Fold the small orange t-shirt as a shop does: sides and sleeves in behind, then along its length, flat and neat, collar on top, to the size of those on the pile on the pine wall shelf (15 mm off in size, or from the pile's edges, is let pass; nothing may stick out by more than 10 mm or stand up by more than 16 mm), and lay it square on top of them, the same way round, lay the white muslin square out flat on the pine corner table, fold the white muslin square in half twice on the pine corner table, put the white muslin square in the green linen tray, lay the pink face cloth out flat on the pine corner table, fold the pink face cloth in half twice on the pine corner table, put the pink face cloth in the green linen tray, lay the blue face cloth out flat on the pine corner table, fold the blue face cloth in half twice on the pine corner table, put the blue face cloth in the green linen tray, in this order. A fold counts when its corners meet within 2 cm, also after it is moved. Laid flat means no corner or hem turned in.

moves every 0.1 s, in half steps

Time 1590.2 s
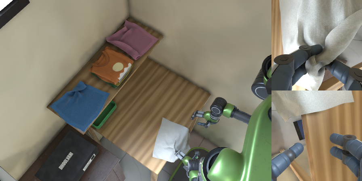C564 R572913399442580515436444553040t500471645i512528646m488528646e664838356 L543925350456565562554574461000t500508644i512500646m488497646e556838244

R436464492488520483500
R435466490489522485500
R435470490489524485500
R437478488487528486500
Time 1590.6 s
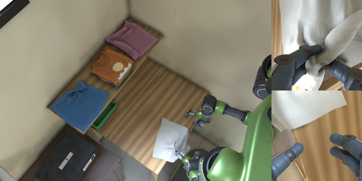C564 R562908398451586516439453564040t500471645i512528646m488528646e658843367 L543925350456565562554574461000t500508644i512500646m488497646e556838244

R436488486484532484500
R437496483482538485500
R437502483482540485500
R439504481482542485500
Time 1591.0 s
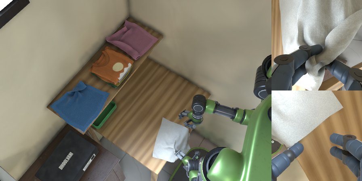C564 R553907396462591517449464578040t500471645i512528646m488528646e647848375 L543925350456565562554574461000t500508644i512500646m488497646e556838244

R439506481482542485500
R439508481483542487500
R439508481481544487500
R437508483481544487500
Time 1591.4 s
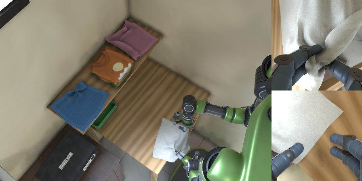C564 R543908393473595516466475591040t500471645i512528646m488528646e636851379 L543925350456565562555574461000t500508644i512500646m488497646e556838244

R437506483481544487500
R437506483481542487500
R439508483483542487500
R441510482483542487500
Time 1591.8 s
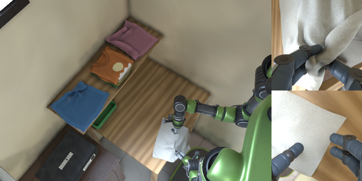C564 R535909390482598512485485598040t500471645i512528646m488528646e624852382 L543925350456565562555574461000t500508644i512500646m488497646e556838244

R446512483483540487500
R451516485485536488500
R458522487488532489500
R465528489489526491500
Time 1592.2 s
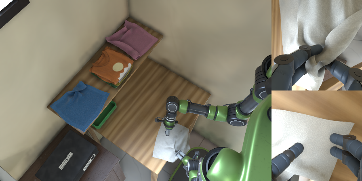C564 R525912387493600506507494600040t500471645i512528646m488528646e615851384 L543925350456565562555574461000t500508644i512500646m488497646e556838244

R470532491490524491500
R472532493491520492500
R477532495493518492500
R486522496
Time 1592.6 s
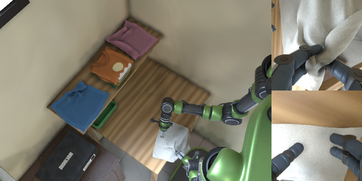C564 R521917386498600502519499598040t500471645i512528646m488528646e609851385 L543925350456565562555574461000t500508644i512500646m488497646e556838244

hold
hold
hold
hold
hold
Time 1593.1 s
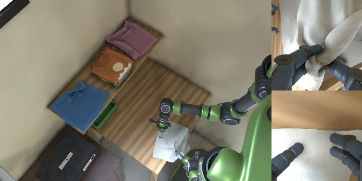C564 R520919386500600501521499598040t500471645i512528646m488528646e607851385 L543925350456565562555574461000t500508644i512500646m488497646e556838244

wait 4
R506504492500502500500
R508508487
R511512482
R510512480497502499500
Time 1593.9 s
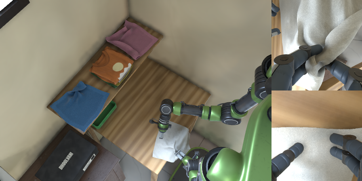C564 R520920384500600501522499598040t500471645i512528646m488528646e608851385 L543925350456565562555574461000t500508644i512500646m488497646e556838244

R507514485
R505514490
R503514497
R502512499
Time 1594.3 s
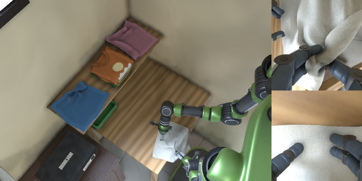C564 R521922382500600500523500597040t500471645i512528646m488528646e609851385 L543925350456565562555574461000t500508644i512500646m488497646e556838244

hold
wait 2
L502500499t500471482
L504500499499500498500t500482489i500512491m500511492
Ri500500501 L504500499499500496500t500503498i500490499m500491499
